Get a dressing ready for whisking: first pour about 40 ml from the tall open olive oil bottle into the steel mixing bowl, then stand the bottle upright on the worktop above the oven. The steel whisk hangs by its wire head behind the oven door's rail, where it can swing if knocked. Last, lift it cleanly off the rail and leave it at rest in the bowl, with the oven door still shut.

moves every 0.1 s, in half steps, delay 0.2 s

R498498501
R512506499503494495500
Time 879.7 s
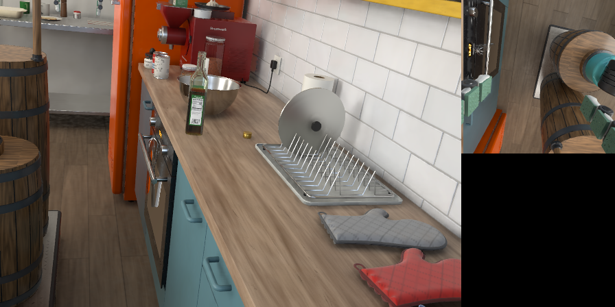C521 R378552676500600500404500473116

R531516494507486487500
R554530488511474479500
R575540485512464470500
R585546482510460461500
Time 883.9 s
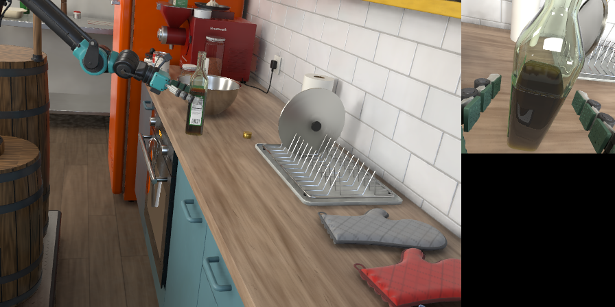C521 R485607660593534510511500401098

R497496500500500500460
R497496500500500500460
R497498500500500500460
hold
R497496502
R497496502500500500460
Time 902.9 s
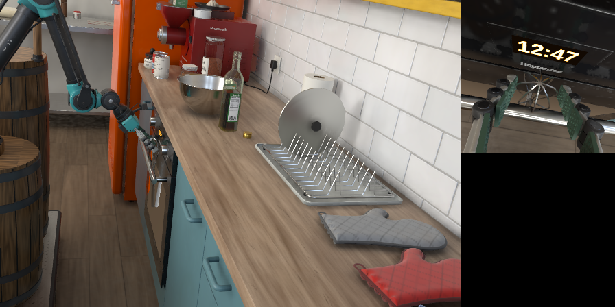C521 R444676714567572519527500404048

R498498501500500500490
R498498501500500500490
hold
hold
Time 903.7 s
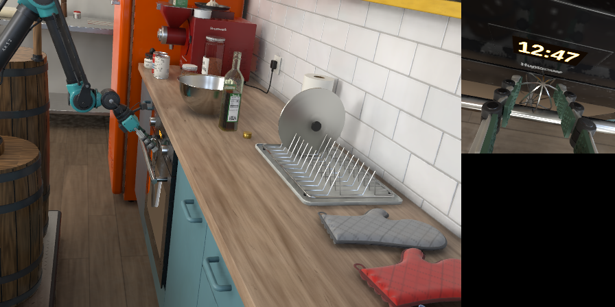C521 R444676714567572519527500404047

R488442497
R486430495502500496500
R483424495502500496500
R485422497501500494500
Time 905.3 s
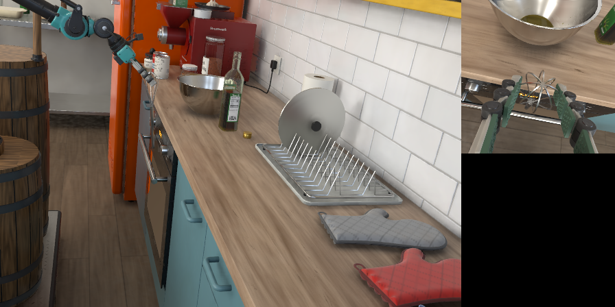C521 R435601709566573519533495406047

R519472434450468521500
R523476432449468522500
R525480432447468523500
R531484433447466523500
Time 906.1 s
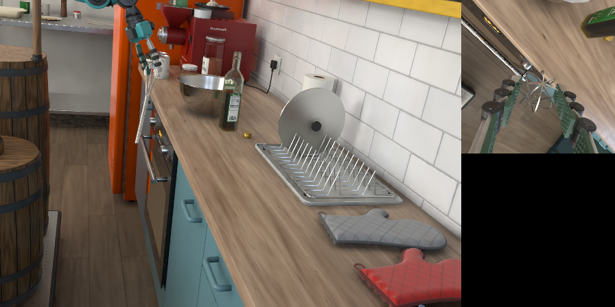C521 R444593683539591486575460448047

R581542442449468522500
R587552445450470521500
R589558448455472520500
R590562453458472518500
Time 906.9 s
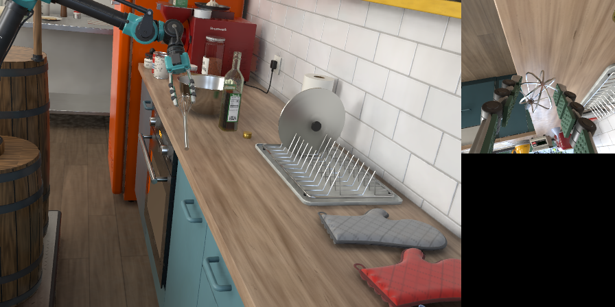C521 R479614660529576442596473513047

R530554484484490505500
R512548493
R502540499
R500532500500498500500
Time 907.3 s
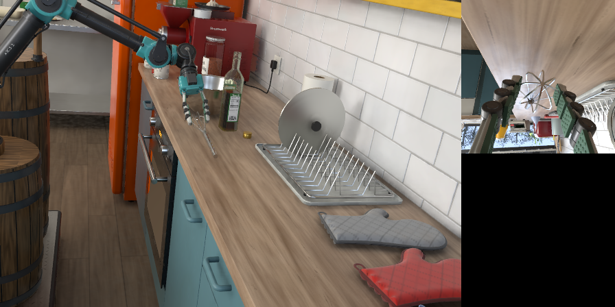C521 R489627655530568434595483525047

R498516501
R498502501500500500500
hold
hold
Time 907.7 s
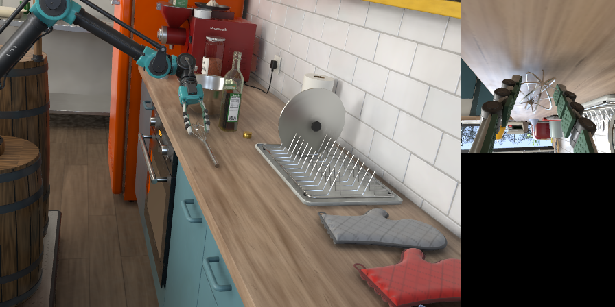C521 R490632654531568434595483526047

R497498500500500500536
hold
hold
hold
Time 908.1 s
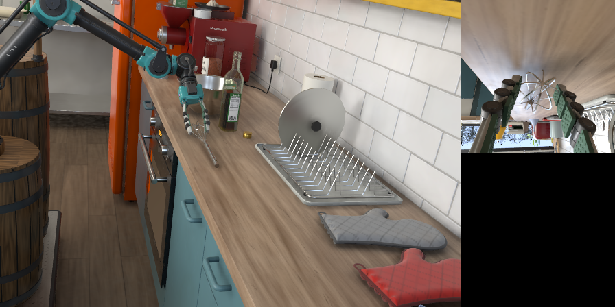C521 R490632654531568434595483526047

hold
hold
hold
hold
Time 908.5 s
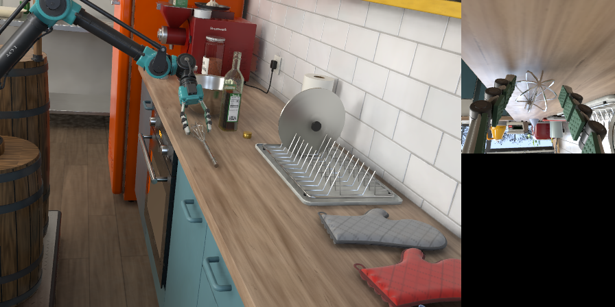C521 R490632654531568434595483526082

hold
R498496501
hold
hold
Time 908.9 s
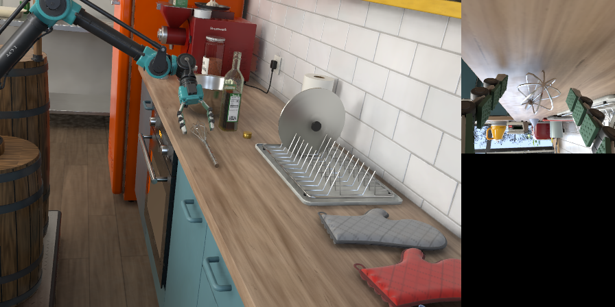C521 R490632654530568434595483526083

R498488501
R498474501
R498454497
R498432491503500500500
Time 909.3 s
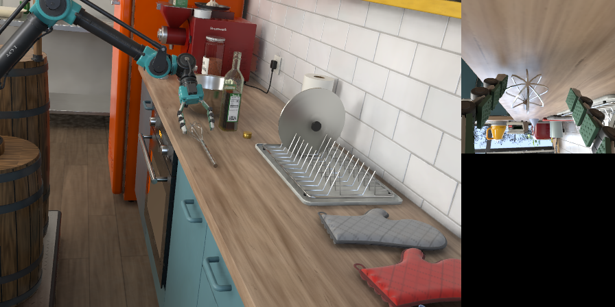C521 R490631655530568434595483526083

R504434469515498506500
R508460433530496515500
R512486402542496521500
R515496392546496523500
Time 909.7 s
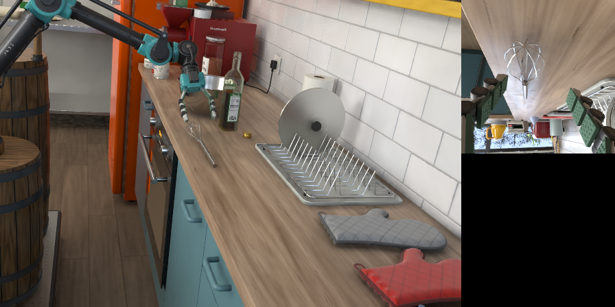C521 R491619647527577442596486525083

R513500391546494523500
R513500391547494521500
R513498396544494521500
R511498407540496519500
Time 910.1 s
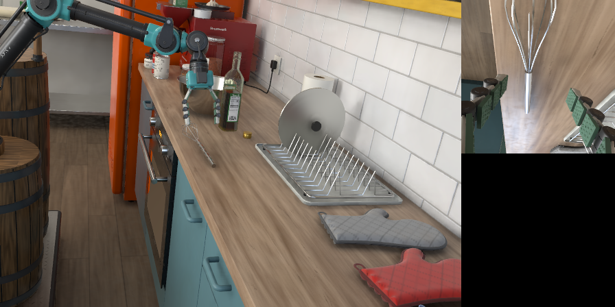C521 R494619624513595473597494525083

R509500427532496515500
R505500448523498510500
R501498472513498507500
R499498488
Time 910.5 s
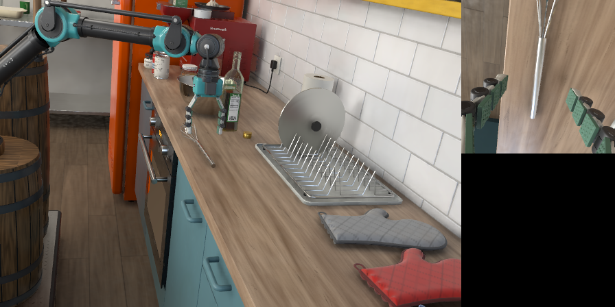C521 R497619608501600498596499527083

hold
hold
R498496501
hold
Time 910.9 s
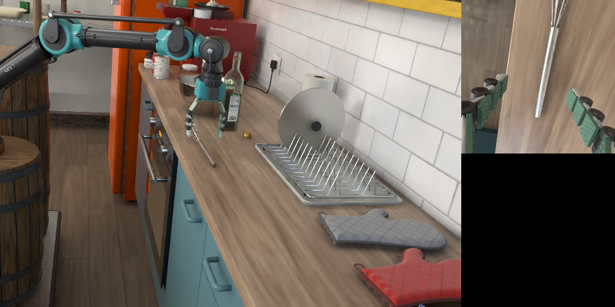C521 R497619606500600500596500528083

hold
R497494502
hold
R498496501
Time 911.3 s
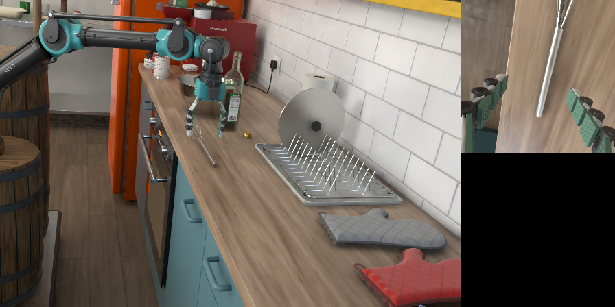C521 R497619606500600500596500528083

hold
R498496501
hold
hold
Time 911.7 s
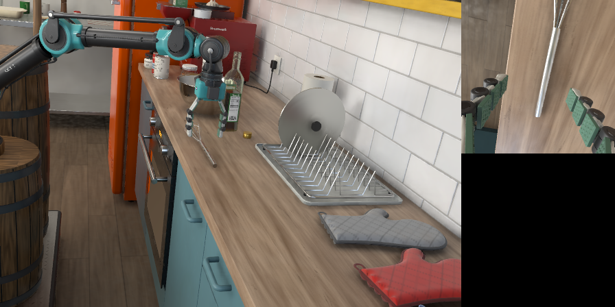C521 R497619606500600500596500528083

hold
hold
hold
hold
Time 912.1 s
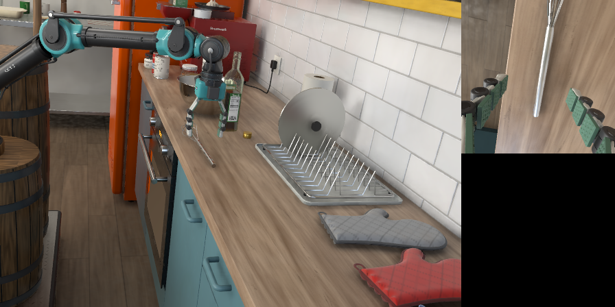C521 R497619606500600500596500528083

hold
R500498500502500499463
R507510492502496499500
R516526485500494500500
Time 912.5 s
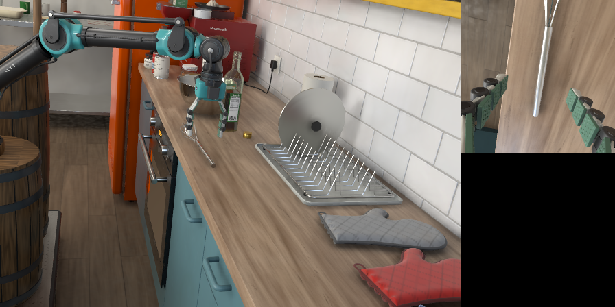C521 R497619606500600500596500528083

R519544482500492500500
R515552486500492500500
R507550492
R502538499
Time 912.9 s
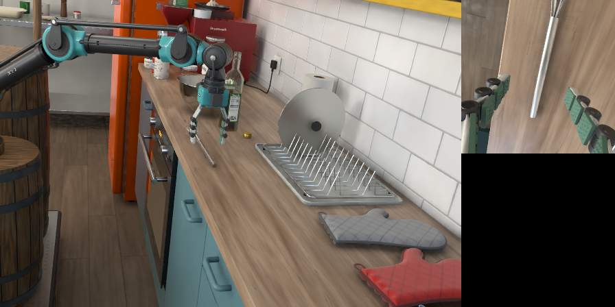C521 R501628603500600501594500533060

R498520501
hold
hold
hold
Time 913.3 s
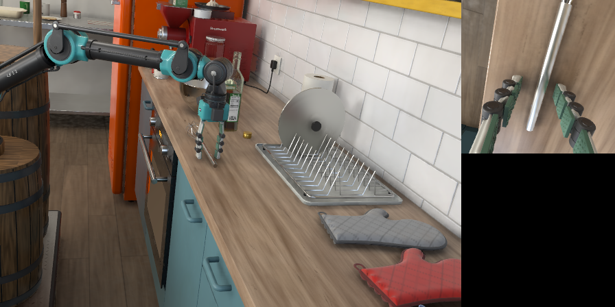C521 R501634603500600501594500533046

hold
hold
hold
hold
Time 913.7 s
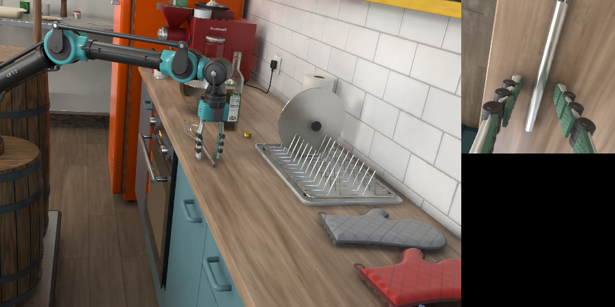C521 R501634603500600501594500533046

hold
hold
R497496500499500498460
R497496500499500498460
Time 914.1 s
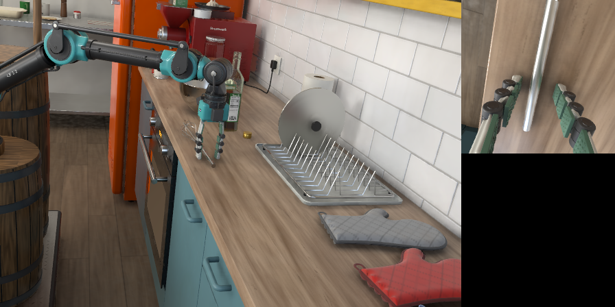C521 R501634603500600501594500533046

R498496501500500500460
hold
hold
R497496502500500500463
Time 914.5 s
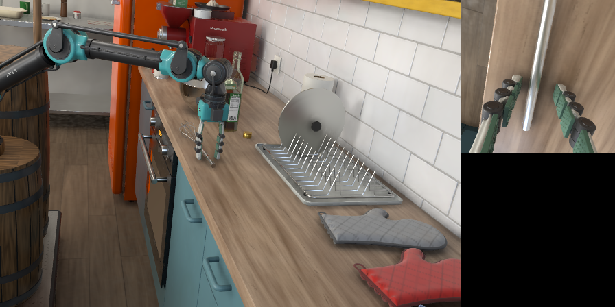C521 R501634603500600500594500533042

hold
hold
R497496500
hold
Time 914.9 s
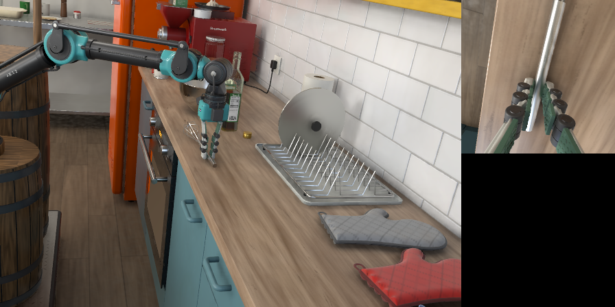C521 R501634603500600500594500533012

hold
hold
hold
hold
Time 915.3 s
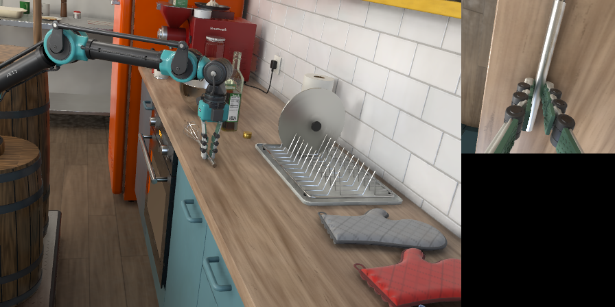C521 R501634603500600500594500533012

hold
hold
hold
hold
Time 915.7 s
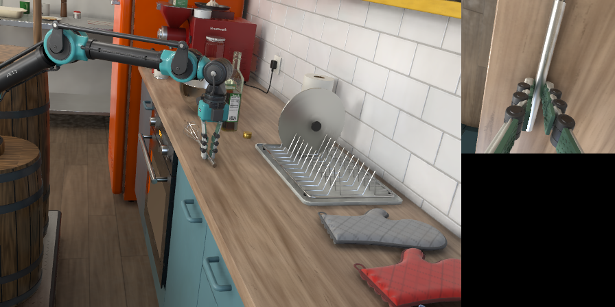C521 R501634603500600500594500533012

R496478501
R495454504499500498500
R485428514499502493500
R477406526500504487500
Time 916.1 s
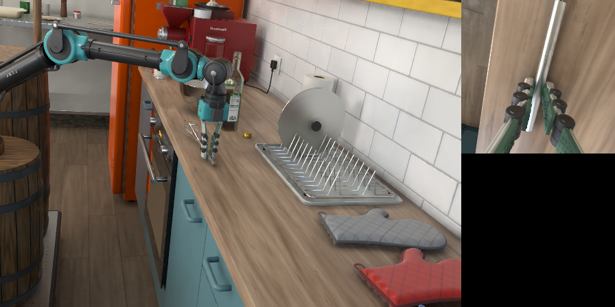C521 R501630603500600500594500533012

R467388536502506483500
R463382547501508482500
R464388561500508480500
R470400579500510480500
